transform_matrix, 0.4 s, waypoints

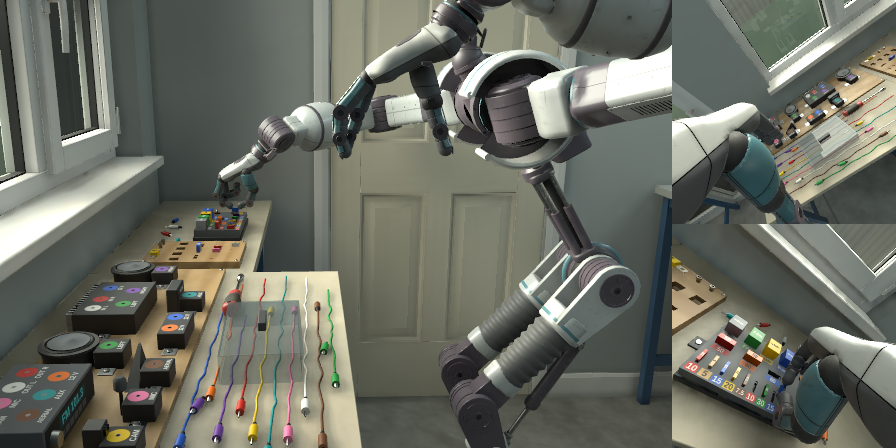R 743 -334 62, 4 -9 -99, 100 -3 5, 4, tips 24 41 134, 27 73 136, 9 56 79. L 362 582 369, 0 0 -100, -100 0 0, 119, tips 22 14 152, 30 -130 154, 6 -130 154. Base. Camera 445 1503 487, 0 -97 -25, -100 0 0
right matrix: 0.033 0.998 0.045 0.743 0.996 -0.028 -0.090 -0.334 -0.089 0.048 -0.995 0.062; gripper: 0.004; thumb: 0.024 0.041 0.134; index: 0.027 0.073 0.136; middle: 0.009 0.056 0.079
left matrix: -0.004 -1.000 -0.002 0.362 -1.000 0.004 -0.003 0.582 0.003 0.001 -1.000 0.369; gripper: 0.119; thumb: 0.022 0.014 0.152; index: 0.030 -0.130 0.154; middle: 0.006 -0.130 0.154
base: 0.000 0.000 0.000

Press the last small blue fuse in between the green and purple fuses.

right matrix: 0.033 0.998 0.047 0.742 0.992 -0.027 -0.125 -0.334 -0.123 0.051 -0.991 0.049; gripper: 0.000; thumb: 0.026 0.052 0.129; index: 0.029 0.063 0.131
left matrix: -0.004 -1.000 -0.001 0.362 -1.000 0.004 -0.003 0.582 0.003 0.001 -1.000 0.369
